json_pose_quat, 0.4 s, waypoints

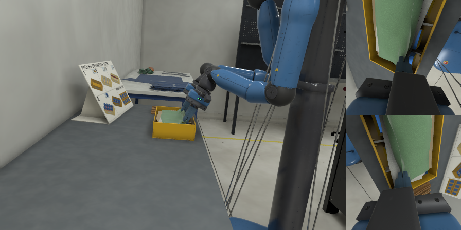R 373 -237 877, 44 0 -90, 90 0 44, 2. L 371 -51 878, 43 0 -90, -90 0 -43, 3. Base. Camera 456 1136 1193, -2 -97 -25, -100 0 7
{"right": {"position": [0.373, -0.237, 0.877], "rotation": [0.157, 0.688, 0.691, 0.159], "gripper": 0.002}, "left": {"position": [0.371, -0.051, 0.878], "rotation": [0.158, -0.691, 0.688, -0.156], "gripper": 0.003}, "base": [0.000, 0.000, 0.000]}

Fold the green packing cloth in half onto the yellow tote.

{"right": {"position": [0.373, -0.237, 0.876], "gripper": 0.024}, "left": {"position": [0.371, -0.051, 0.877], "gripper": 0.024}}
